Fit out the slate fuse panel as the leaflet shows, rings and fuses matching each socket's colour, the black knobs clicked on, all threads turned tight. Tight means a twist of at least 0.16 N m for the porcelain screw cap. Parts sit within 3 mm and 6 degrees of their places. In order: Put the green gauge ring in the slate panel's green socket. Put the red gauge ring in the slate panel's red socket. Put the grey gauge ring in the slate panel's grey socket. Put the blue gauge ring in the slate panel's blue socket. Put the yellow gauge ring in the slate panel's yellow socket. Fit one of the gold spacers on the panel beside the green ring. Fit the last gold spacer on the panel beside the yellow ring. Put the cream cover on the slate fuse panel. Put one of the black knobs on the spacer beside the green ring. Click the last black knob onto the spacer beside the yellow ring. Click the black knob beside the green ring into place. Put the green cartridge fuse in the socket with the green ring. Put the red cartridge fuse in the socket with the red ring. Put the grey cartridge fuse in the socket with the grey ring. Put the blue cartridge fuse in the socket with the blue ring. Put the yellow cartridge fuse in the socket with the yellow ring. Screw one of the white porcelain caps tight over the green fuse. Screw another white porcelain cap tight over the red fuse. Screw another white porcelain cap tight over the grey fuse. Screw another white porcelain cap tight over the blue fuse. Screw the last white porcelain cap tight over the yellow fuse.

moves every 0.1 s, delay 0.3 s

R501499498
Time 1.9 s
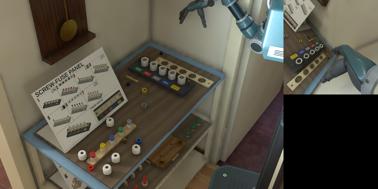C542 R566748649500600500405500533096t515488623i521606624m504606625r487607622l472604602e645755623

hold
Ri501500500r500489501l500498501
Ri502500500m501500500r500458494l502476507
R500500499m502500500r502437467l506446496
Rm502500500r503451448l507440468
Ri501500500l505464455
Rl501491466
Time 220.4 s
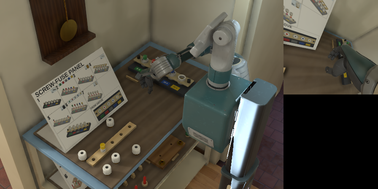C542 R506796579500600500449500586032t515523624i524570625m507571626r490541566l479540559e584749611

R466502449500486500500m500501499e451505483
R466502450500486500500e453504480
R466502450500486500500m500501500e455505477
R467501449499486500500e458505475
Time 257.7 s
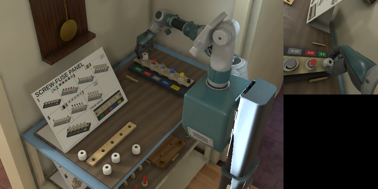C542 R507804661500600499407500463028t516526624i524569625m506569624r490540563l479540557e583745611

R500499498500540500500r500501497l500500498
R500499498501540500500l500501498
R499500498500539500500t502515496m499494498r500501498l500501498
R499500498500538500500t503517496i499493498m499493498
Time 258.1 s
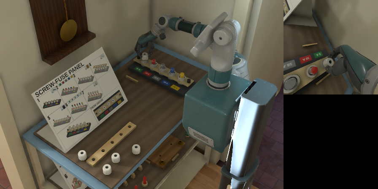C542 R507803661501600500402501520028t515525624i524568625m506569625r490540559l479540554e598742612

R500500498500539500500t503519495i499492498r499501499l500501499
R500499499500541500500t503520495m500492498l500501499
R500500499500544500500i499491498r500501499
R500500499500549500500t504519494m500492497r500501499
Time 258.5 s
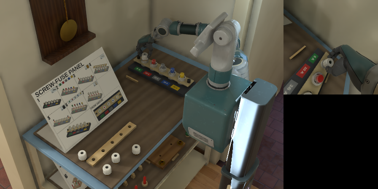C542 R507804661500600500425500567028t515525624i524568625m506568625r490541557l478541552e601740612

R500500499500554499500
R500500499500556499500
R500500499499557499500
R500500499499557499500
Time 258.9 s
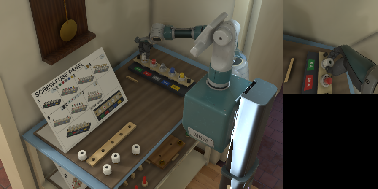C542 R507803661499600500472500596027t515525624i524567625m506568625r490542556l478542551e592742613

R500500498499556499500e439505487
R500500498500552499500t505521495i498493498r500501500
R500500498499548499500
R501500498499537499500
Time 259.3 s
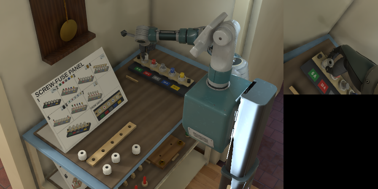C542 R507804661499600500555501584027t514525624i524567625m506568624r490542556l478542551e572745609

R501500497499521499500
hold
Rt506519494i499491497
hold
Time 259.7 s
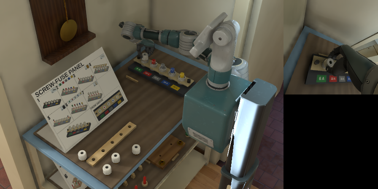C542 R507804661500600501588500547027t514526624i523568625m506569624r490543556l478542551e554745603

Rt505516496i499493498m500493498
R501500498499499500500t501506499i500497500m500497499
Rt499500500i500500501m500501500
R501500498499499500500t500499500i500501500m500501500
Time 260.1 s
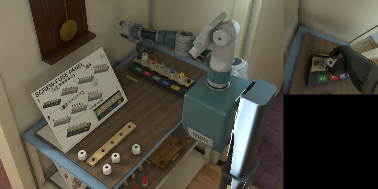C542 R507804661500600501589500546028t515526624i523568625m506569624r490543556l478542551e554745603

R501500498499497500500t500499500i500502500m500502500
R501499498499483500500t500498500i500503500m500502500
R501498498500467500500t500494500i500505500m500505500r500500501l500500501e541499517
R501497498500455500500t501495500m500505500r500498503l500498504
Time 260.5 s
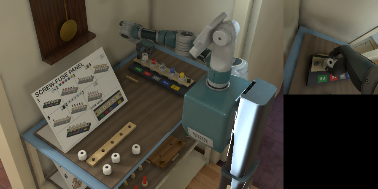C542 R507804661500600500588500547031t514524624i523569626m506570625r490543556l478542551e554745603

R501497497500449500500m501503501r500497504l500499503
R500498498500446500500m501500501r500498507l501499505
R501498498500445501500e555494509
R500498498500444501500m500499500r500500504l500500503
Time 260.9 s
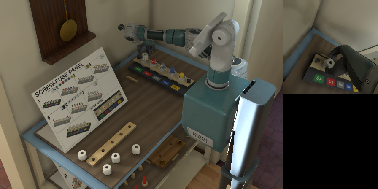C542 R507803661500600500557500582041t515519624i523574626m506575625r490542558l478540553e573744610

R500497498500444501500r500500502l500500502
R500498499500447500500e536494500
R500498499500451501500r500500501
R500499500500455501500l500499501e516493500
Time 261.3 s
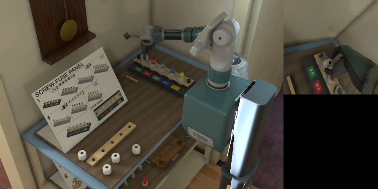C542 R507803661501600500474500597042t515518624i523575626m506575626r490540565l478540558e593742613

R500499500500458501500
R500499500500461501500
R500499500499463501500l501500500
R500500500499462501500
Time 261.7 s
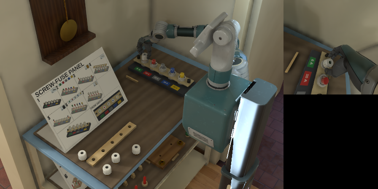C542 R507803660501600500426501567042t515518624i523575626m506575626r490540566l478539559e601739612

R500499499500461501500
R500500498501460501500t500504500i501496500m500495500
R500500499500461501500t500510500i501490500m500494500
R500500499500462500500t500510500i500494500m500494500
